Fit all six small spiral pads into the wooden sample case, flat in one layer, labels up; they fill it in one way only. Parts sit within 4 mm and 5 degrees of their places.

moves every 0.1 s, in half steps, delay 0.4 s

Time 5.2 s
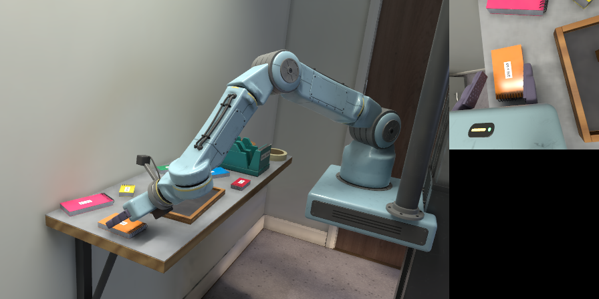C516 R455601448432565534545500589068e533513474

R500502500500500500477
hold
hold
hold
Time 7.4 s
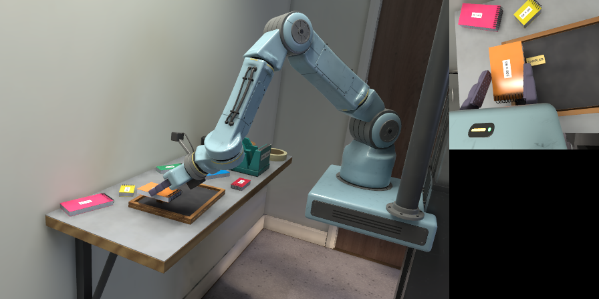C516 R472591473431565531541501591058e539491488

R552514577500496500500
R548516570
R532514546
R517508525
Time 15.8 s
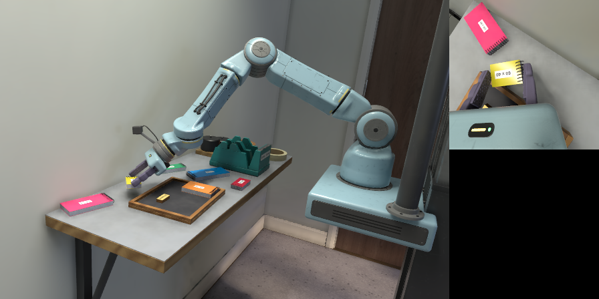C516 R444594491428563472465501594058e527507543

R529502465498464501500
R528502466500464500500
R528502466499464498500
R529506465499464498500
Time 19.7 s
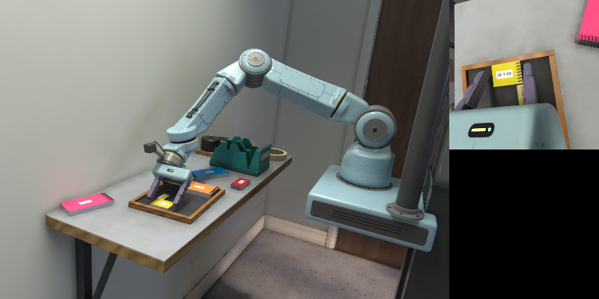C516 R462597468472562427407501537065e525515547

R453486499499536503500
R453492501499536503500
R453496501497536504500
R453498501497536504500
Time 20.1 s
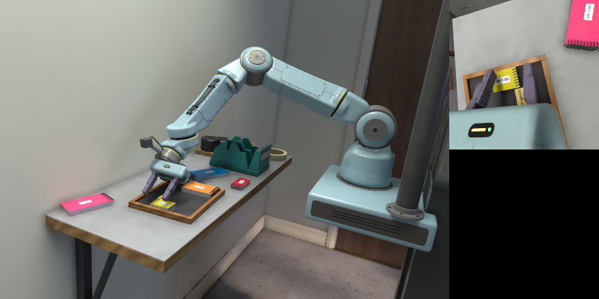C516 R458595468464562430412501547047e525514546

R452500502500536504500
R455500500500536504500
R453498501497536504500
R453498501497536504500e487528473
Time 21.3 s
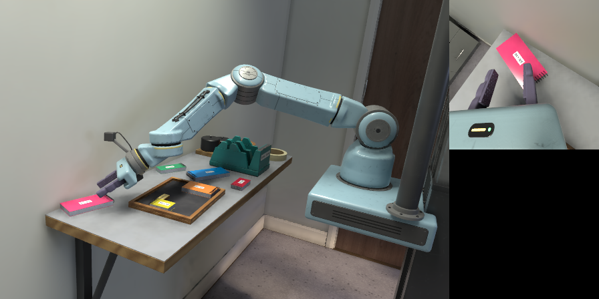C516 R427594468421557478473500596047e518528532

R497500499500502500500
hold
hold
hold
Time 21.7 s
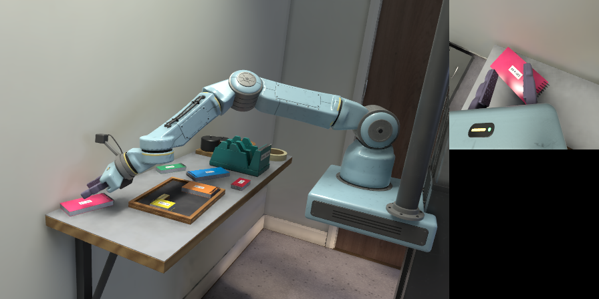C516 R421595469418556492490500600047e517532524

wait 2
R498512501
R499524503
R498528501
R500524500
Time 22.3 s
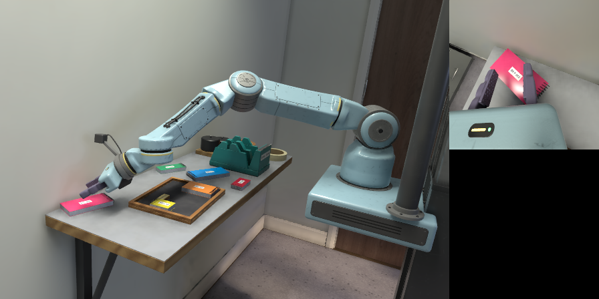C516 R421595468418556492491500600047e517532523

R500518500
R500510500
R504506498e501506506
R509506496
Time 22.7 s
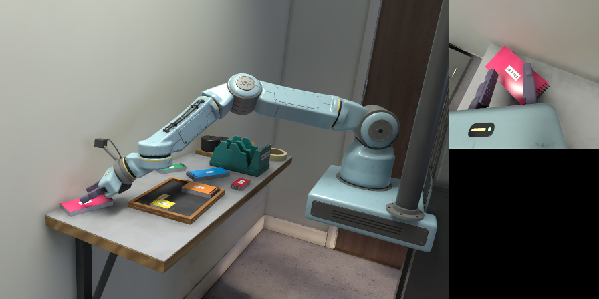C516 R421599469418556492491500600047e516534522

R516506492
R521506489
R520506490
R514506493
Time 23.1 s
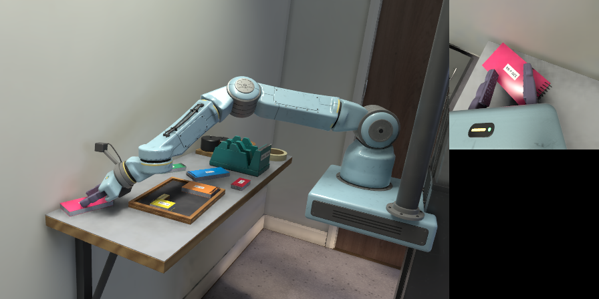C516 R421601469417556492491501600047e516536523

hold
hold
hold
R502494499
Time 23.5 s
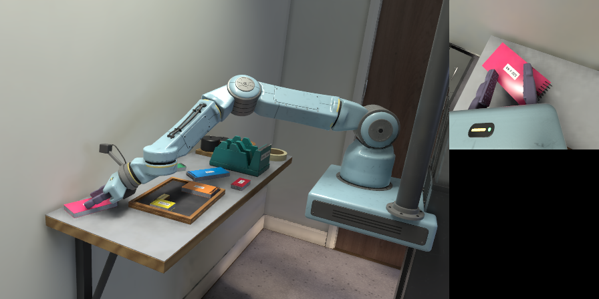C516 R424601467417556492491501600046e516535523

R503484501
R501480502502498499500
R498488501500494500525
R496488502500488500500
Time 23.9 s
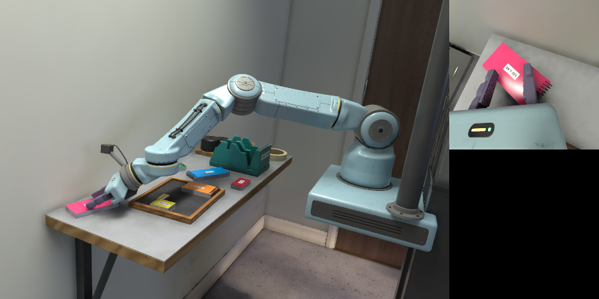C516 R425601467417556492491501600046e516534523

R495486503500480500500e503500532
R491488504498472501500
R489496505498470501500
R491498504498470501500
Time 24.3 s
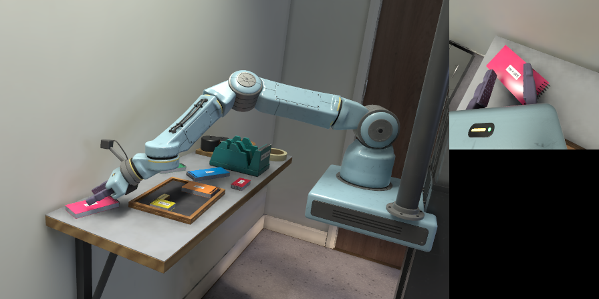C516 R425598466418556490488501599054e517532524

R493500504498468501500
R492502506498470501500
R492502506498474501500
R495500503498482501500
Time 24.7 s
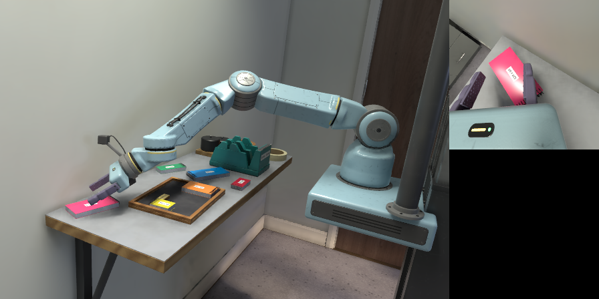C516 R423595467421555473468501595072e517532531

R498500501500490500500
hold
hold
R500500500
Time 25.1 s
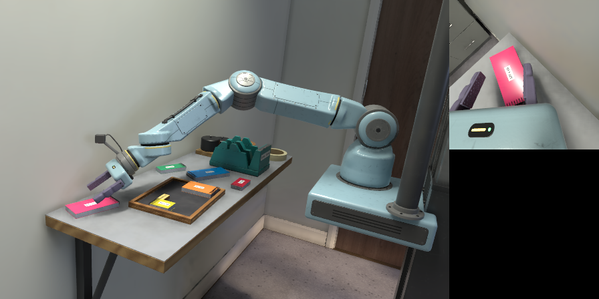C516 R422595469428554456449502586072e518532534

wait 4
R499510498
R499520498498500501500
R501526497
R501526502
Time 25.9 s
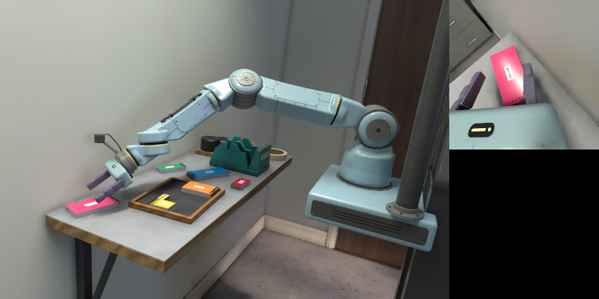C516 R422595468429554454447502585072e518531533

R500518500
R500512500
hold
hold
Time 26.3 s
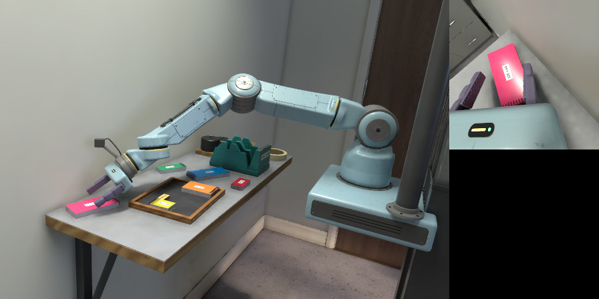C516 R422599468429553454447502585072e517536534

hold
R500500500500500500477
hold
hold
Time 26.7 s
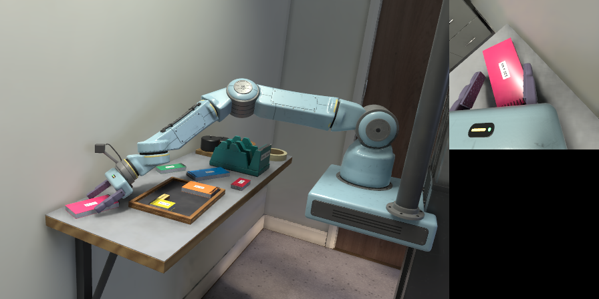C516 R422602468429553454447502585072e517539535

hold
hold
hold
hold
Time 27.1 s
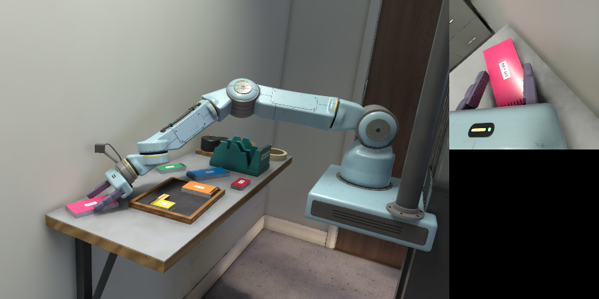C516 R422602468429553454447502585063e517539535

hold
R500494500
R502484504500498500500
R516466514500494500500
R535454529500492500500
R556454546500486500500
R571466556499480498500
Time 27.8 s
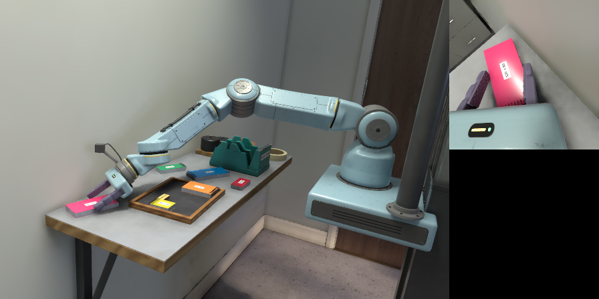C516 R422601468429553454447502585061e517538535

R582482566499476498500
R587494566500476500500
R588502568500476500500
R588506568499476498500
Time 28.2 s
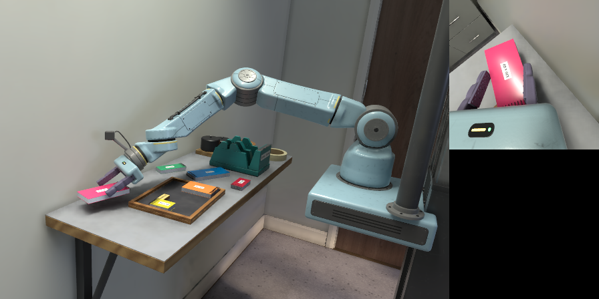C516 R429593474432553450442502581061e521529545

R584512565499476498500
R576518558500478500500
R554514540500486500500
R528508520500492500500
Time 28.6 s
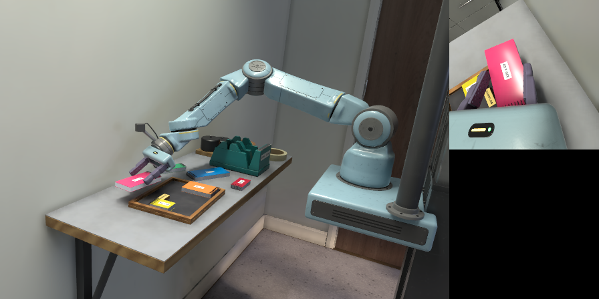C516 R447590488441553439428502570061e531524567

R512504505
R504502504
hold
R500500500
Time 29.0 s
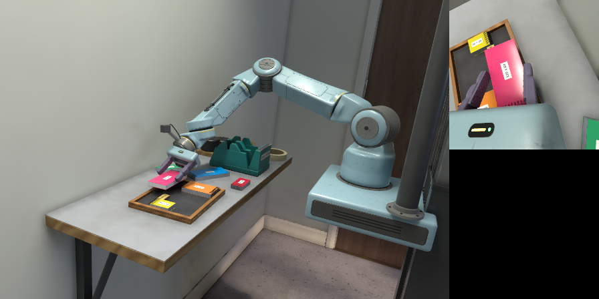C516 R463593500450552431419502559061e540523580

hold
hold
hold
R499504498501498502500
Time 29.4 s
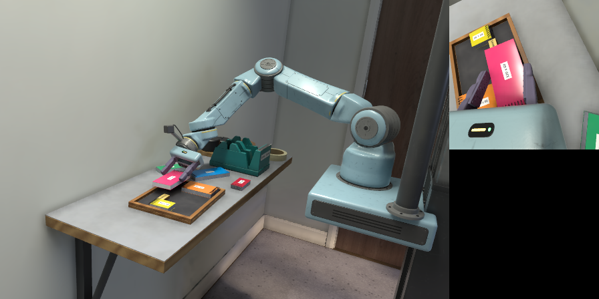C516 R464593501451553430418501558061e541523582

R498506496501496506500
R498508496
R500510500
R502510499
R502514499
R500514500e496508497
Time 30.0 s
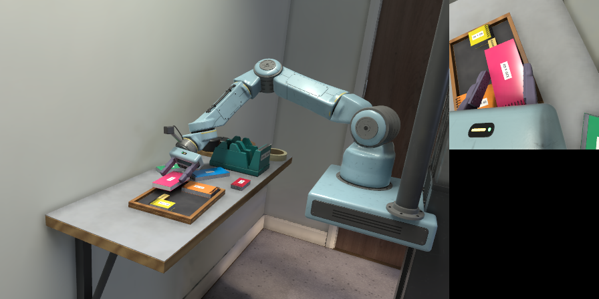C516 R464594501451552430417499556061e541525582

R498514501e496506496
R500510500e497506499
R501506502e497504499
hold
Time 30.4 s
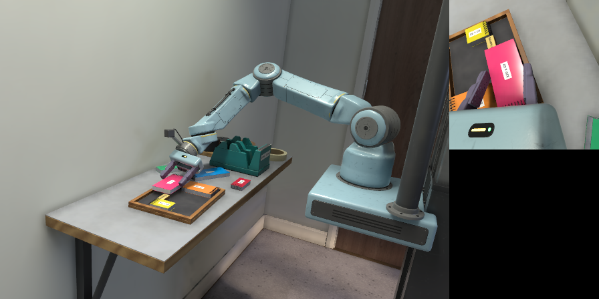C516 R464596501451551429417499556061e541527583

hold
hold
R500500500500500500510
R500500500500500500508
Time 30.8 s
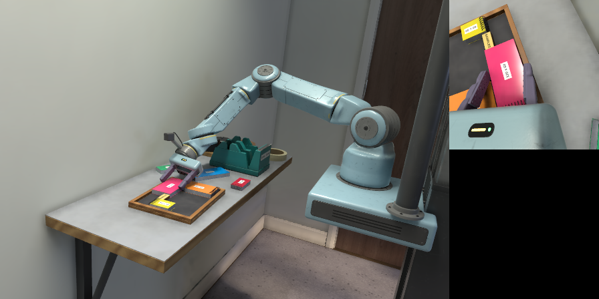C516 R464598501451551429417499556061e540528582

hold
hold
hold
hold
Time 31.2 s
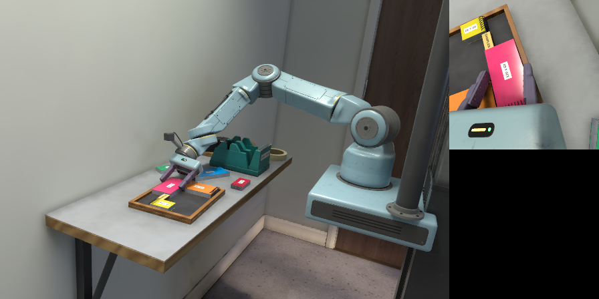C516 R464598501451551429417499556063e540528582

R500490500
R501478502
R502480504502500499500
R504488512503502496500
R514488529507508492500
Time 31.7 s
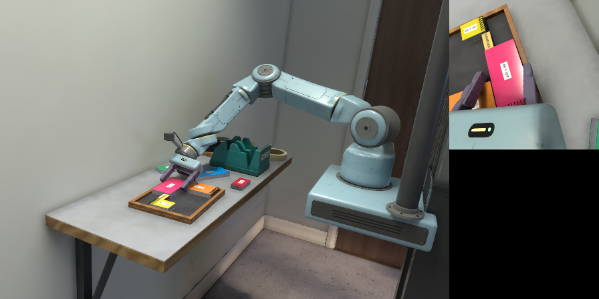C516 R464598501451551429417499556069e540528582

R525484550512514487500
R534486563516518483500
R536492567517520480500
R537498569517520480500
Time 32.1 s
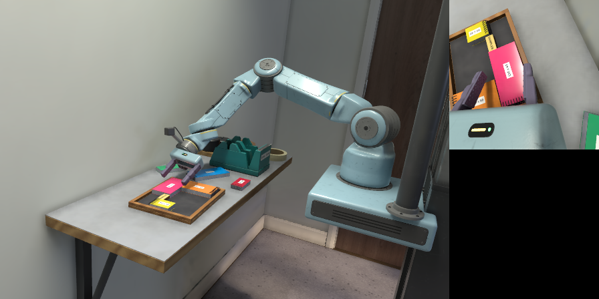C516 R465595503451553431418500557069e541523581

R539500570519520479500
R539502570519520479500
R539504570519520479500
R539510568517520480500
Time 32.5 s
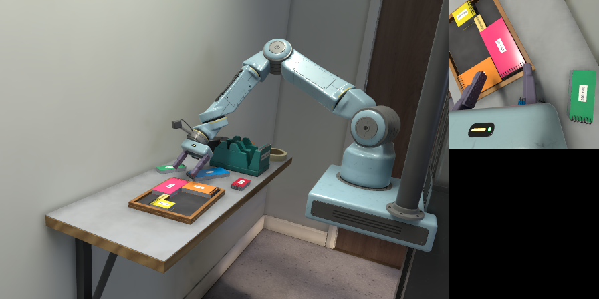C516 R472592516451567445427502568069e547506579

R534512559516518483500
R522510540512512487500
R513506521505506493500
R506502508503502496500
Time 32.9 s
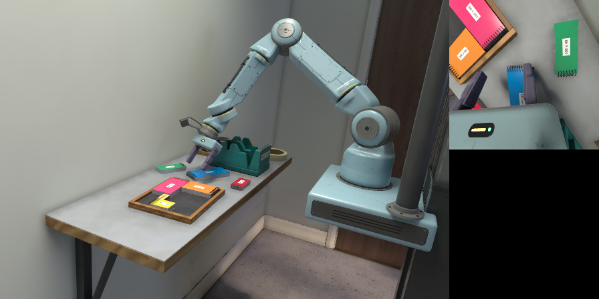C516 R481594532455581462438503579069e551490570

R502502504
R500502500
hold
hold
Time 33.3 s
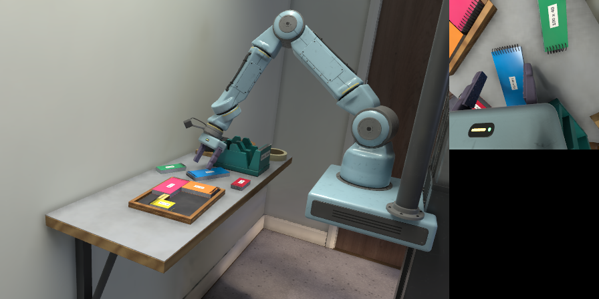C516 R485595539459586471445502583069e551484562

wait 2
R501512497
R502522495
R501528497
R499524498
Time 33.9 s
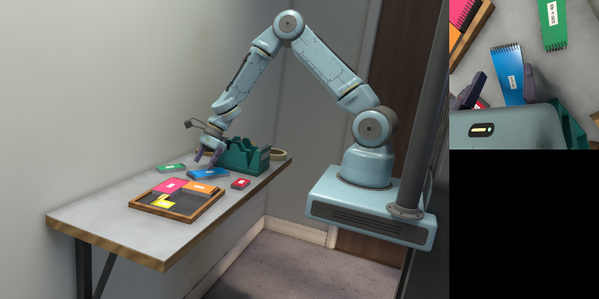C516 R485596539459587471445502583069e551484561

R500518500
R500510500
R500506500
R500502500
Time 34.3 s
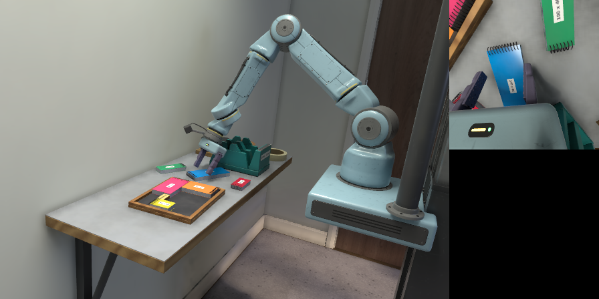C516 R486600539459587471445502583069e550487565

hold
R500500500500502500476
R500500500
R501500502500500500500
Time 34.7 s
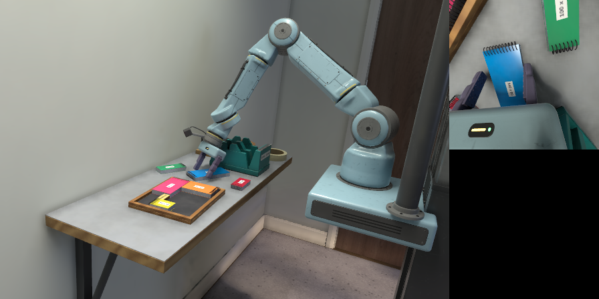C516 R486602539459587471445502583069e549490567

hold
R500500500
hold
hold
